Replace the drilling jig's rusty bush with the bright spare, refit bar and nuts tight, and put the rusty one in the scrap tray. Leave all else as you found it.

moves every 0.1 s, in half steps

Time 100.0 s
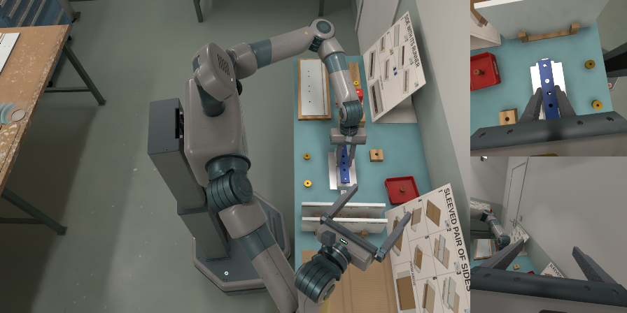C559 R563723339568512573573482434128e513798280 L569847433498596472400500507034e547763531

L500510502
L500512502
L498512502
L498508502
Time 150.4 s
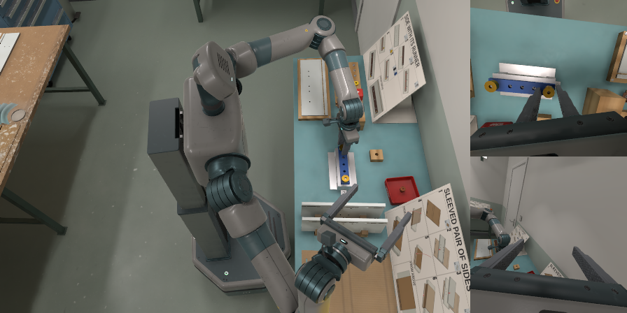C559 R563723339568512573573483434128e513798280 L570847452500600500472500596041e548760532

L498500502500360500500e496520501
L498498502500360500500
L498498502500358498500
L498498502500358498500
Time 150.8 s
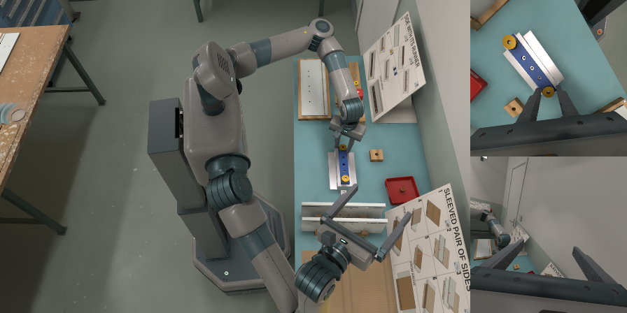C559 R563723339568512573573482434128e513798280 L570847452500600500410500543041e547764532

L498500502500358498500
L498500502500360500500
L498500502500360500500
L498498502500358498500e494524501
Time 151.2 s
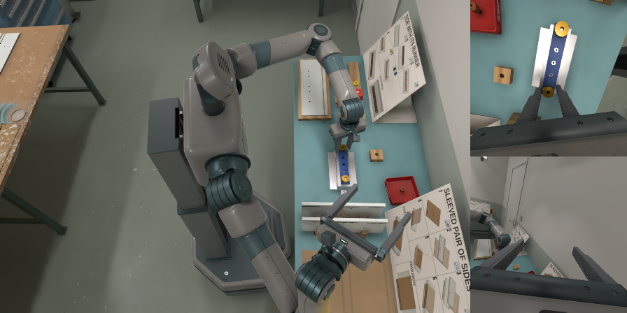C559 R563723339568512573573482434128e513798280 L570847452500600500407500462041e545769533

L498498502500358498500
L498498502500358498500
L498498502498360498500
L498500502500360498500
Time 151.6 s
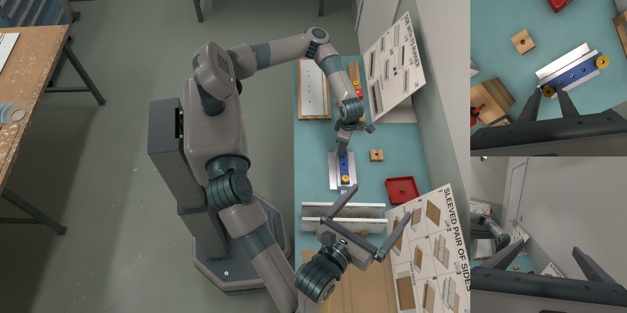C559 R563723339568512573573482434128e513798280 L570847452500600500466500406041e544774533

L498498502500360498500
L498500502500358500500e493528495
L498498502500358500500
L498500502500358500500
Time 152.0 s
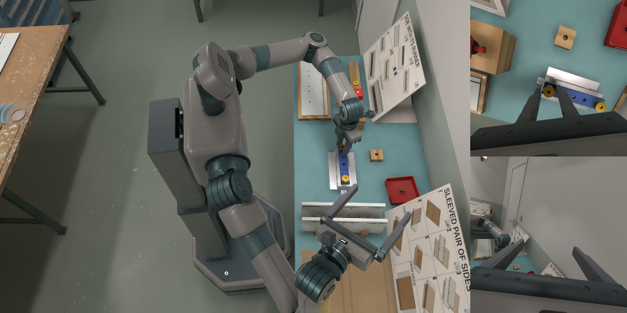C559 R563723339568512573573482434128e513798280 L570847452500600500547500412041e542779533

L498498502500360498500
L498500502500360498500
L498498502500360498500
L498498500500374500460
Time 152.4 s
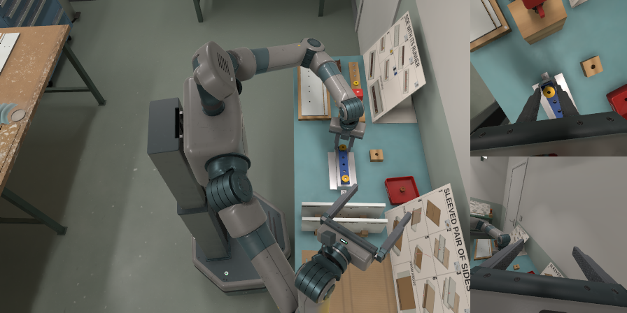C559 R563723339568512573573482434128e513798280 L570847452500600500597500476041e540786532

L498500500500450500500
L498500502500540500500e506486501
L498498502500610500500
L498498502500636500500
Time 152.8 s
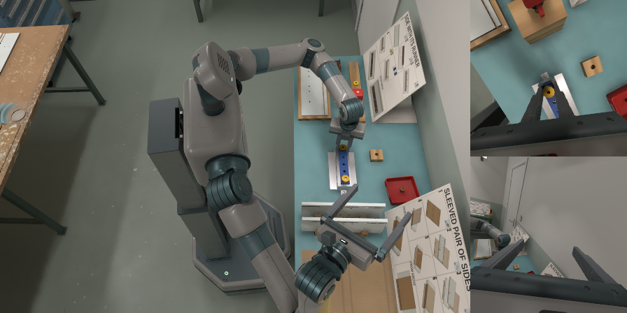C559 R563723339568512573573482434128e513798280 L570848452500600500590500457029e540786531

L496498501500640500500
L496498501500640500500
L496498501500642502500
L498498502500642502500e514460502
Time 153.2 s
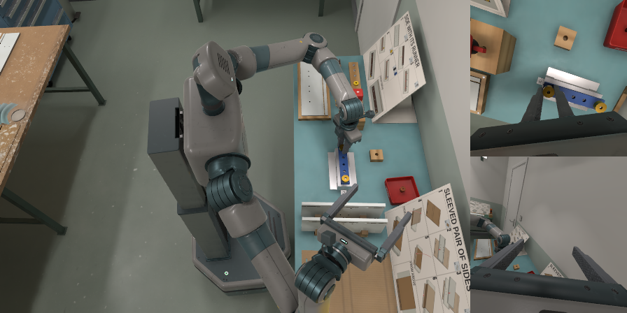C559 R563723339568512573573482434128e513798280 L570848452500600500528500404029e542780532

L498498502500642502500
L498498502500640500500
L498498502500642500500
L498498502500642500500
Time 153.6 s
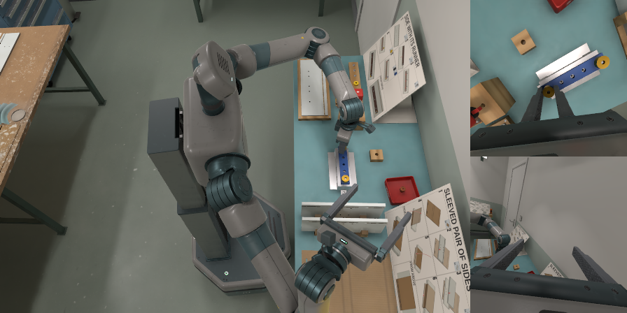C559 R563723339568512573573482434128e513798281 L570848452500600500448500415029e544774533

L498498502500642500500
L498498502500640500500e510468499
L496498501500640500500
L496498501500642500500
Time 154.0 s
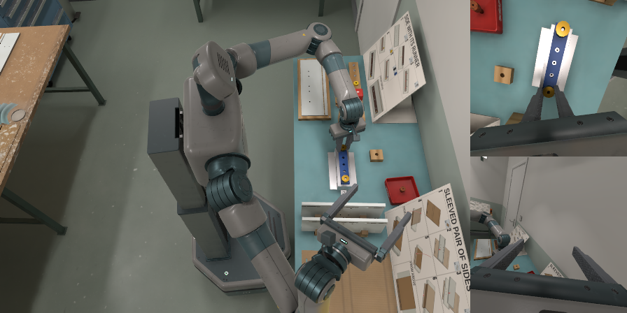C559 R563723339568512573573482434128e513798280 L570848452500600500402500481029e545769533

L496498501500642500500
L496498501502642500500
L496498501502642500500
L496498501502642500500e511470491
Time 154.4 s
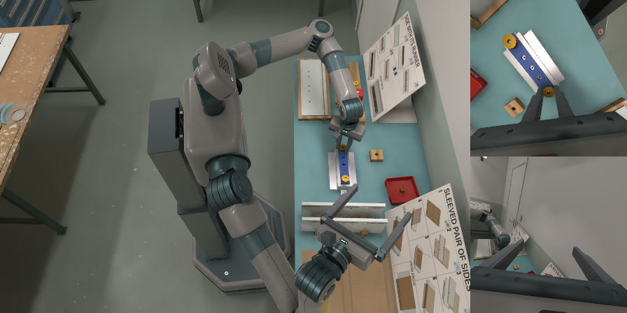C559 R563723339568512573573482434128e513798280 L570848452501600500415500552029e546764532

L496498501500642502500
L496498501500640502500
L496498501502640502500
L496498501502642500500
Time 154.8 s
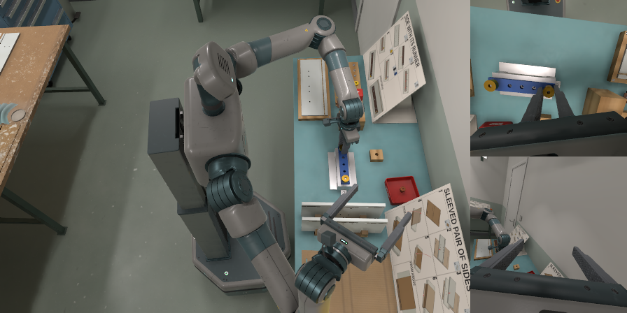C559 R563723339568512573573482434128e513798280 L570848452500600500492500600029e548760532

L496498501502642500500e510474489
L496498501502642500500
L496498501502642500500
L496498501502634500500
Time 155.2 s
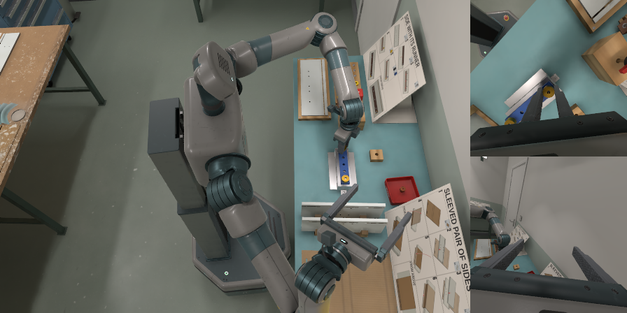C559 R563723339568512573573482434128e513798280 L570848452500600500569500573029e549756531

L496498501502594500500
L496498501500550500500
hold
hold
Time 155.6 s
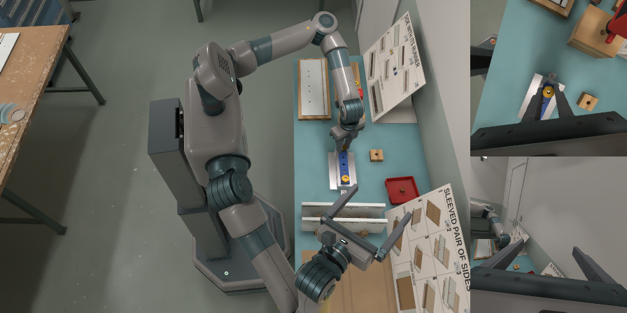C559 R563723339568512573573482434128e513798280 L570848452500600500588500547029e549754530

hold
L496498501500452500512
L496498501500406500500e498512502
L497498504500368500500
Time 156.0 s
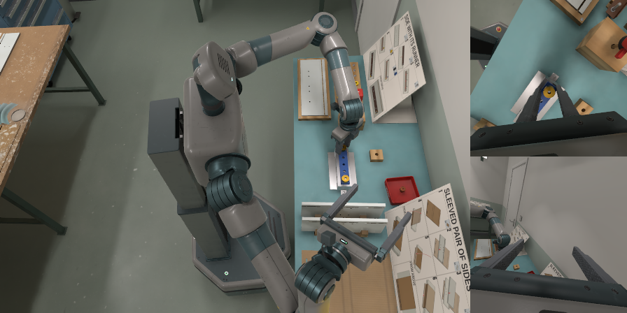C559 R563722339568512573573482434128e513798280 L570848452500600500569500572041e549755531

L499496504500360498500
L500498502500358498500
L498498502500360498500
L498498502500360500500e496522501
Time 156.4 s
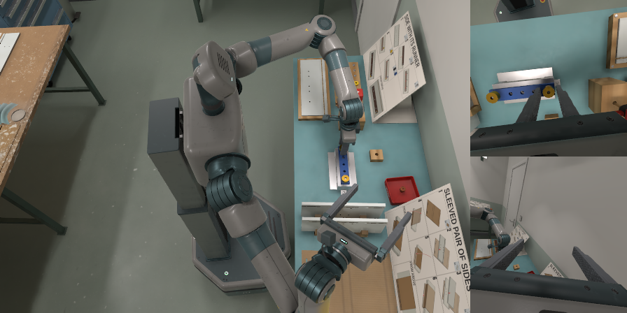C559 R563723339568512573573482434128e513798281 L570848452500600500493500600041e548759531

L498500502498360500500
L498498502498358500500
L498500502500358498500
L498498502500358500500e496524499
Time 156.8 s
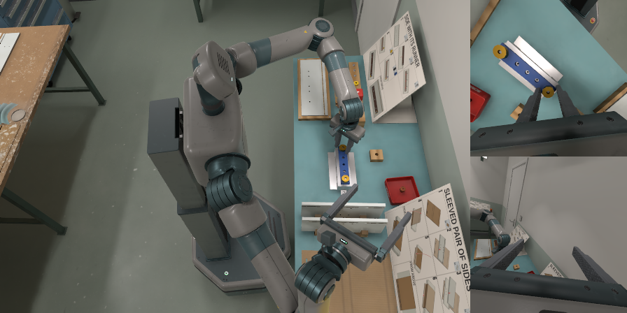C559 R563723339568512573573482434128e513798281 L570848452500600500421500561041e547763532

L498498500500358500500
L498500500500358500500
L498498502500360498500
L498500502500360498500
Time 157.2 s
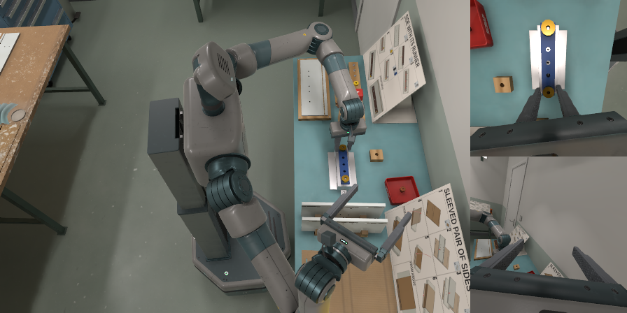C559 R563723339568512573573483434128e513798280 L570848452500600500402500482041e546767532

L498498502500360498500
L498500502500358498500e492526501
L498498502500358498500
L498498502500358498500
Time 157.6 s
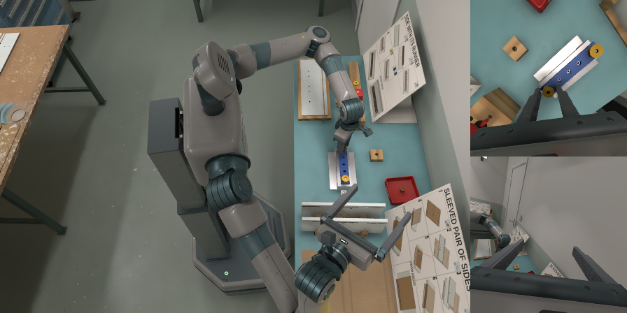C559 R563722339568512573573482434128e513798280 L570848452500600501447501415041e544772533

L498500502500360500500
L498498502498360500500
L498500502500358498500
L498498502500358498500e490530497
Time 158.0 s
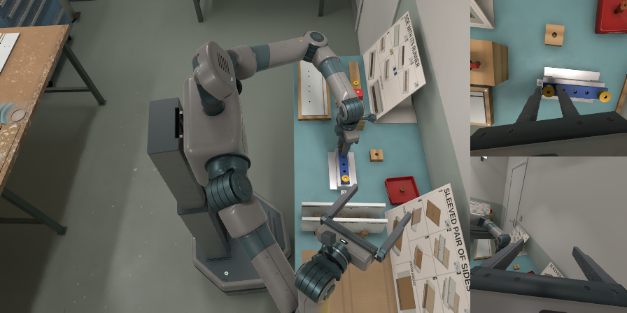C559 R563723339568512573573482434128e513798281 L570848452500600500528500404041e542778533

L498500502500358498500
L498498502500360500500
L498500502500360500500
L498498502500360500500
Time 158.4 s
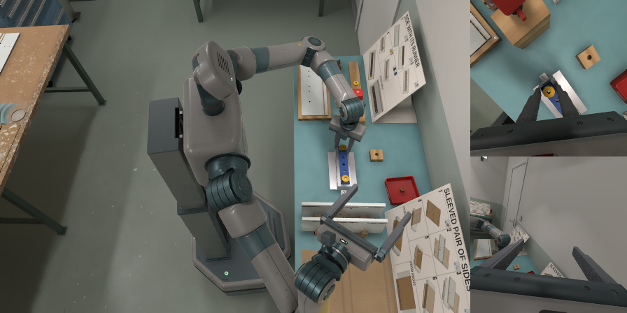C559 R563723339568512573573482434128e513798281 L570848452500600500590500456041e540784532

L498498502500374500460e491530491
L498498502500452500500
L498500502500540500500
L496500501500610500500
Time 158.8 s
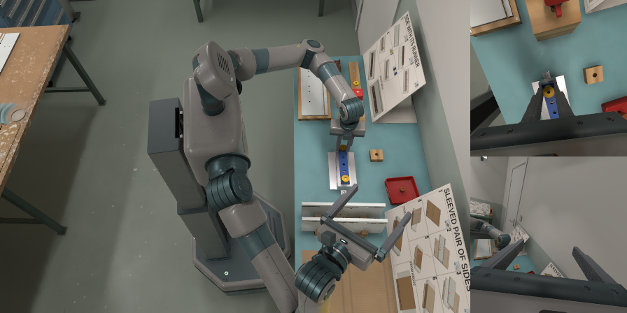C559 R563723339568512573573482434128e513798281 L570848452500600500597500476029e539787531

L496500501500636500500
L496500501500642500500
L496500501500642500500e516460502
L496500501500640500500
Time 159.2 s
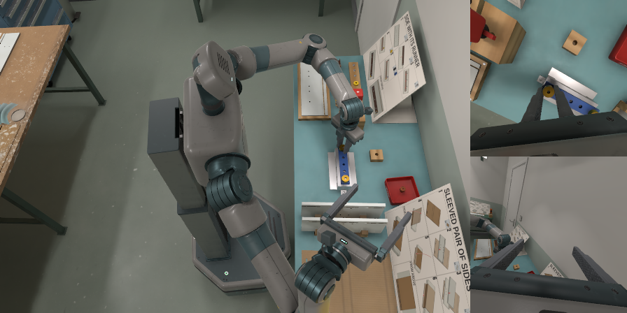C559 R563723339568512573573482434128e513798281 L570848452500600500547500412029e541781532

L498500502500640500500
L498500502500642500500
L498500502500642500500
L498500502500642500500
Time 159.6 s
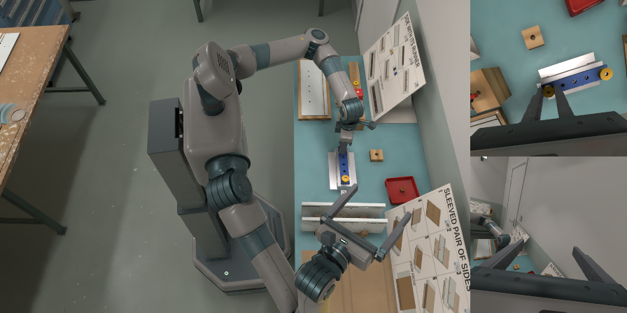C559 R563723339568512573573482434128e513798280 L570848452500600500466500406029e543775533

L498500502500640500500e512466498
L496500501500642500500
L496500501500642500500
L496500501500642500500
